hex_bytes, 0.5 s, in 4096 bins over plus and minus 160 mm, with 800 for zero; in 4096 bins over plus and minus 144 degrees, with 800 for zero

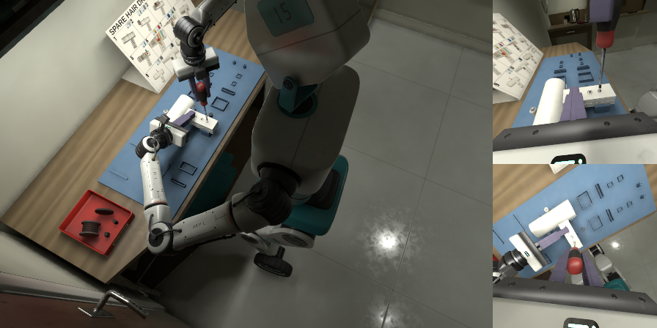R -147 862 675, 0 100 0, 91 0 42, 29. L -206 1006 694, 40 45 80, 89 0 -45, 0. Base. Camera 1091, 0 90 44, 100 0 0

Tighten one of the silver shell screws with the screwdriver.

7FA7E58057FF80447BFF9800800800800800800FF6800800800
